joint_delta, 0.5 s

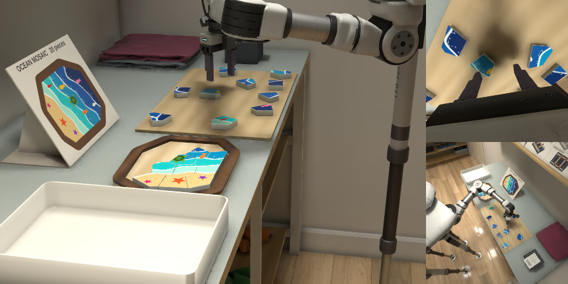R joints -8 102 89 106 78 87 -40, 576 -348 70, 0 0 -100, -85 -53 0, 70. Torso joints 550. Base. Camera 939 1526 626, -16 -91 -37, -98 18 -2

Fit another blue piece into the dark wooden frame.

R740478518296521518782500 B500500500
